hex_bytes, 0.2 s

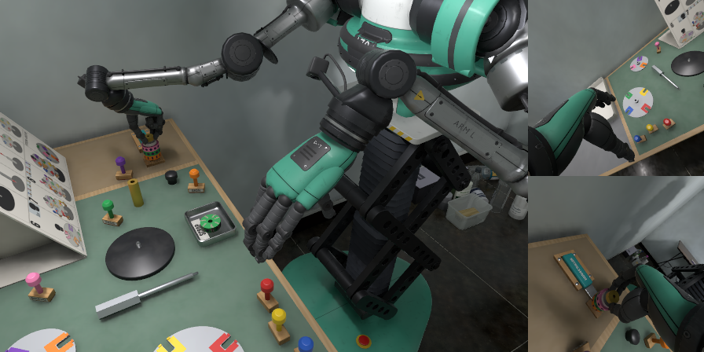R -326 561 925, 1 100 0, 64 0 77, 16, tips 11 31 123, 24 62 125, 7 62 124, -10 43 56, -22 42 51. L 28 372 380, 0 100 0, 89 0 46, 96, tips 15 12 123, 21 -106 124, 4 -106 125, -12 -107 122, -28 -104 102. Base. Camera 640, -1 60 80, 100 2 0

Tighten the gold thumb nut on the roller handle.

7F97F98118047EC7D6FAC7626F08758168A983D80E877832800800800800800800800800800800800800000800800800800800800800800800800800800800800800800800800
